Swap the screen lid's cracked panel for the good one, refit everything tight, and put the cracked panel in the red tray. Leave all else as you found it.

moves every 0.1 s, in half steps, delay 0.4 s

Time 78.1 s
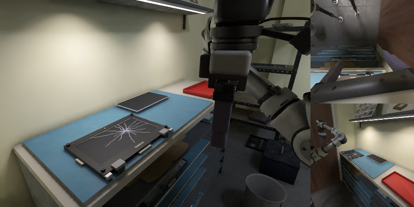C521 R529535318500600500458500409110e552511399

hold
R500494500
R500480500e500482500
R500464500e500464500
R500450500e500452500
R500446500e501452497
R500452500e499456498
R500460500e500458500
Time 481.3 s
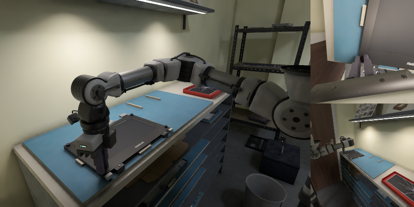C521 R461583345499600500545500589011e526523410

R500500500500628500500
R500500500500628500500
R501500502499604498500
R501500502499556498500
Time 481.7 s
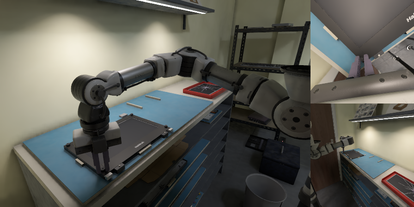C521 R461584345499600500599501510011e526519409

hold
R500500500
hold
R500500500500500500510
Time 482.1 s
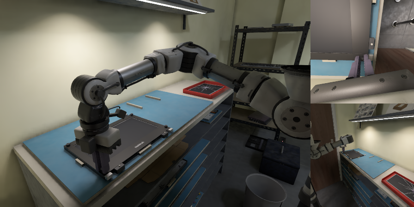C521 R461584345500600500589500455011e527515408

R500500500500498500500
R500500500500494500500
R500500500500492500500
R500500500500486500500
R500500500500448500500
R500500500500406500500
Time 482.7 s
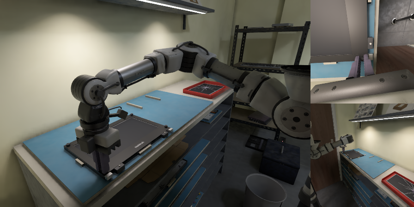C521 R461584345500600500590500456021e527515408

R500500500500380500500
R500500500500376500500
R500500500500374500500
R500500500500374500500
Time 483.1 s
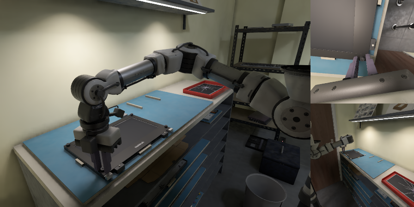C521 R461584345500600500600500499021e527517408

R500500500500374500500
R500500500500384500500
R499500498498424501500
R500500500500468500500
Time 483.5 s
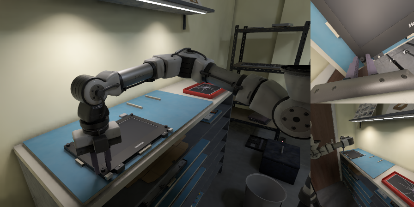C521 R461584345500600500565500576021e526521409

hold
R500500500
hold
R500500500500500500479
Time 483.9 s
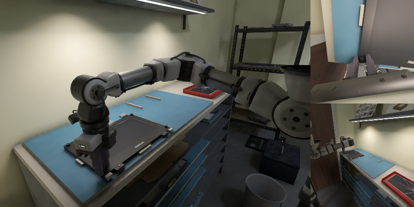C521 R461583345500600500525500597021e526524410

hold
hold
hold
hold
hold
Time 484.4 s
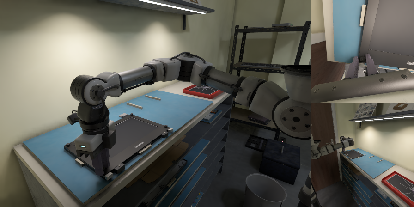C521 R461583345500600500525500597013e526524410

R500500500500528500500e501504502
R500500500500574500500
R500500500500612500500
R500500500500626500500
R500500500500630500500
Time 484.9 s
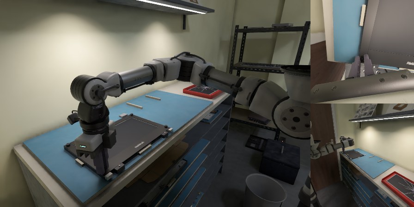C521 R461583345500600500530500595012e526524410

R500500500500630500500
R500500500500630500500
R500500500500628500500
R501500502500604500500e502482495
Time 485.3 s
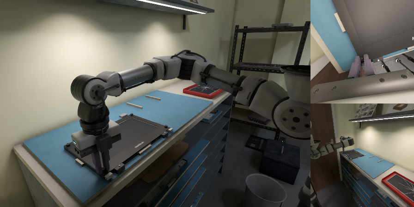C521 R461583345500600500590501543012e526520409

R500500500500556500500
hold
R500500500
hold
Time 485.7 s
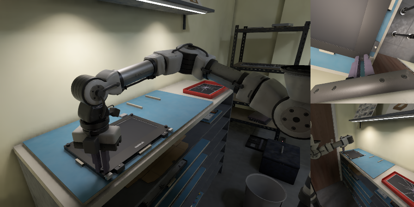C521 R461583345499600500592501461012e527515408

R500500500500500500535
hold
hold
hold
hold
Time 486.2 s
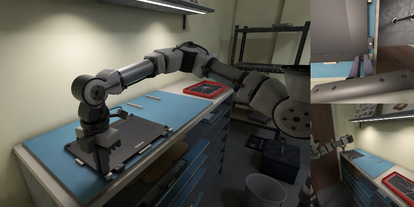C521 R461583345499600500589501454011e527515408

hold
R500498500500498500500
R496482506500488500500
R492468515500470500500
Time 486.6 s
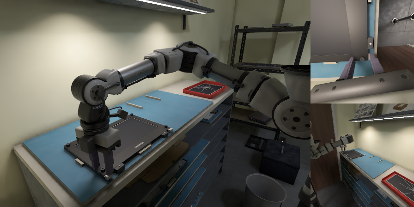C521 R461583345499600500589501454046e527515408

R484472531500436500500
R475488544500402500500
R469500554500382500500
R470500556500378500500
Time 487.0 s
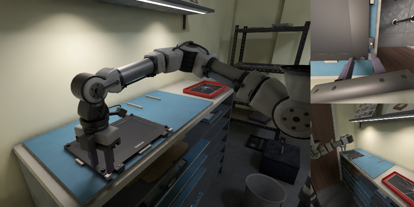C521 R460580347499600500593501463046e528514408

R470500556500378500500
R470500556500378500500
R470502556500376500500
R470500556501376502500
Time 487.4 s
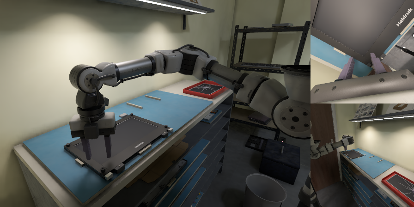C521 R454579358500600499589501545046e528519411

R469500554501376502500
R469498554501378502500
R469500554500378500500
R470500556500376500500
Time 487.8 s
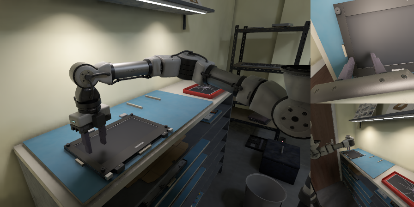C521 R448579369500600499524501597046e528524413

R470500556501376502500
R470500556501376502500
R468500557501378502500
R468500557500378500500
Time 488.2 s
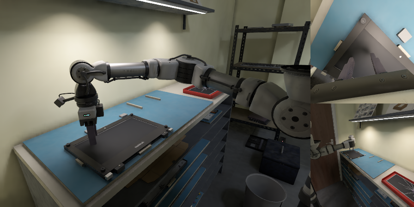C521 R443579379500600499452501588046e527528412

R469500554500376500500
R469500554501378502500
R471500553501384502500
R475500547501394502500
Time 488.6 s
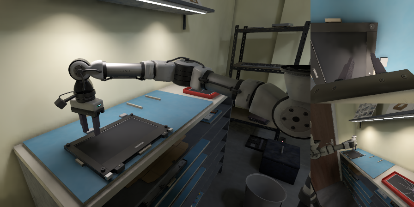C521 R436579392500600499401500511046e525530411

R481500537502416499500
R484500526502438499500
R490500516500462500500
R496500509501478502500
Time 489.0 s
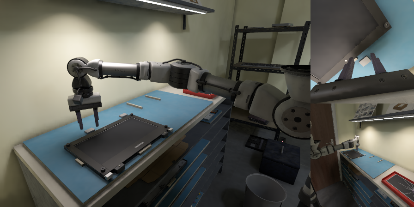C521 R430579402499600499422499438046e521531407

R498500505
hold
R500500500500500500500
hold
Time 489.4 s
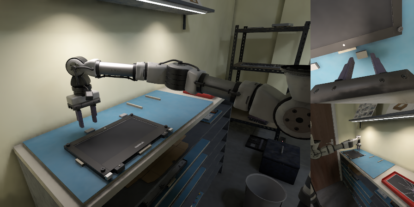C521 R428579405499600500439499421046e519531404

R500500500
R500510500
R500528500
R500540500
R500538500
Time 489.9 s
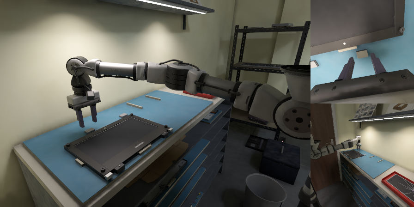C521 R428579405499600500440499420046e519531404

R500528500
R500518500
R500510500
hold
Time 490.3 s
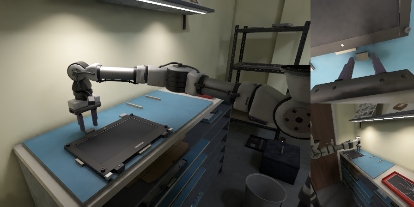C521 R428585405499600500440499420046e519534405

hold
hold
R500500500500500500460
R500500500500500500460
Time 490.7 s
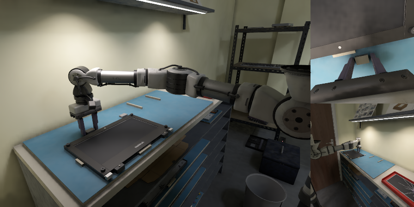C521 R428588405499600500440499420046e519535405

R500500500500500500460
hold
R500500500500500500490
R500500500500500500490
R500488500500500500490
R502468499
R513454482
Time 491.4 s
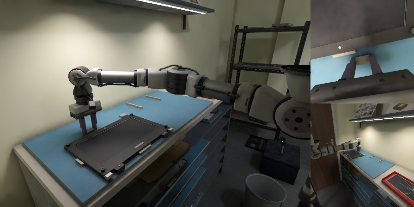C521 R428588405499600500440499420035e520535405

R536456452
R560470424
R573486406e547498548
R581498395
R584502392
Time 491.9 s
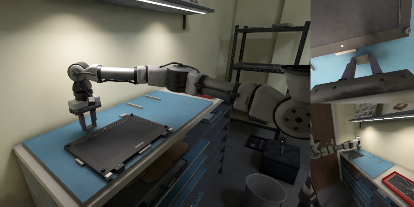C521 R431580401499600500440499420035e522532408

R585500394
R584500392
R581500395
R575500401
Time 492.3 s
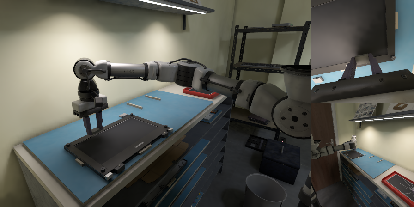C521 R447579382499600501440500420035e531531416

R565500417
R550500436
R533500459
R519500475
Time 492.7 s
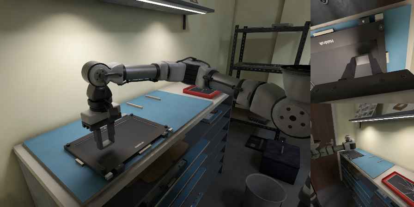C521 R461578363499600501440500420035e534530418

R509500486
hold
hold
hold
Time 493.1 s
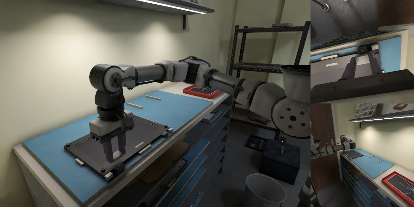C521 R470578352499600500440500420035e533529417

R500512500
R499524498
R499524498
R500516500
R500510500
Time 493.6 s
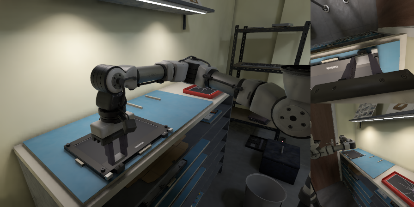C521 R471579350499600500440500420035e533529417

R500510500
R500508500
R500508500
hold
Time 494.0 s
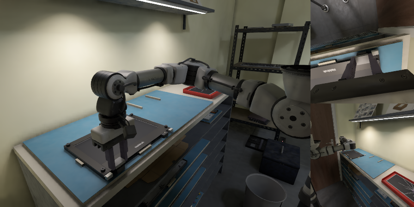C521 R471583350499600500440500420035e532531418

hold
R500492500
R500478500
R500472500
R500478500
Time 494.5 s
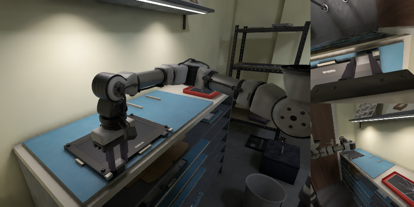C521 R471583350499600500440500420035e532531418

R500490500
hold
hold
R500510500
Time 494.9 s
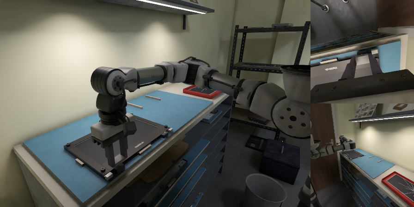C521 R471579350499600500440500420035e532529417

R500522500
R500524500
R500516500
R500510500
R500510500
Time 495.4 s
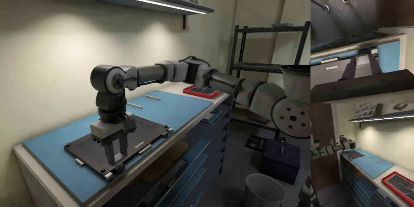C521 R471581350499600500440500420035e532530417

R500508500
R500508500
hold
hold
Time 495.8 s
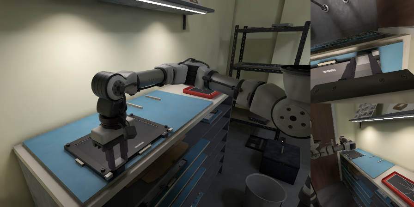C521 R471583350499600500440500420035e532531418

R500492500500500500500
R500478500
R500472500
R500478500
R500490500
hold
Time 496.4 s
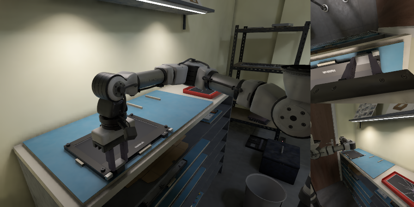C521 R471581350499600500440500420035e533530417

hold
R500510500
R500522500
R500524500
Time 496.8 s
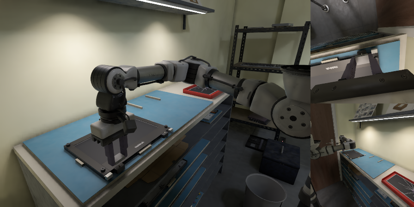C521 R471579350499600500440500420035e533529417

R500516500
R500510500
R500508500
R498508501
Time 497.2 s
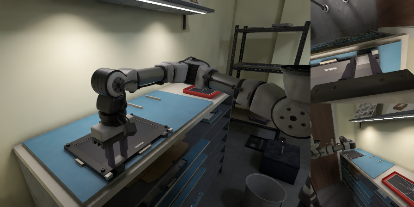C521 R471582350499600500440500420035e532530417

R500508500
hold
hold
hold
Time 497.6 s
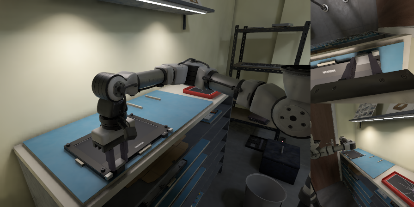C521 R471583350499600500440500420035e532531418

R500508500
R500514500
R500518500
R500524500
R500528500
R500532500
hold
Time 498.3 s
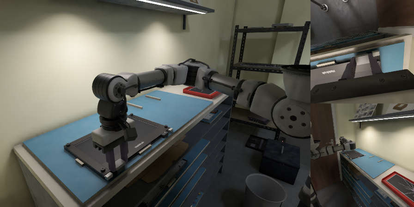C521 R471584350499600500440499420035e532531418

R500530500
R500524500
R500516500
R500508500
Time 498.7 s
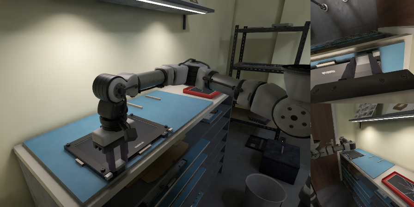C521 R471584350498600500440499420035e532532418

R500502500
R500496500
R500492500
hold
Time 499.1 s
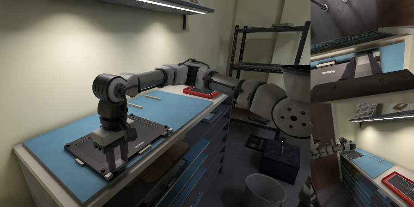C521 R471584350499600500440500420035e532531418

hold
hold
R500500500
R500504500
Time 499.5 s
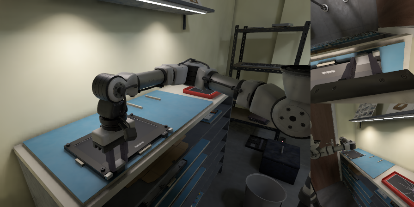C521 R471583350499600500440500420035e533531418

R500504500
hold
hold
R500500500500500500510
R500500500500500500506
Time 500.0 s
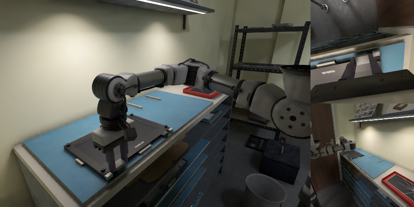C521 R471584350499600500440500420035e533531418

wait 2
R498490505
R497470517
R493464548
R487478592e541504531
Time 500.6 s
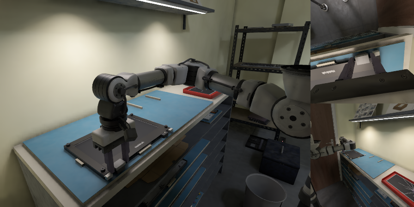C521 R471584350499600500439500420041e533531418

R481494625
R478500637
R476500638
R478500637
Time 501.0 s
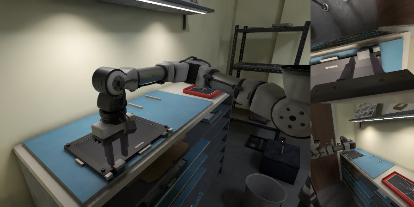C521 R470579357499600500440500420041e537530421

R478502637
R478500637500498500500
R478500637
R478500637
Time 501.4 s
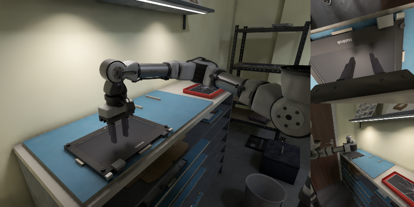C521 R465579384499600500440499420041e547532427

R479502634
R478500628502500499500
R481500608
R485500584
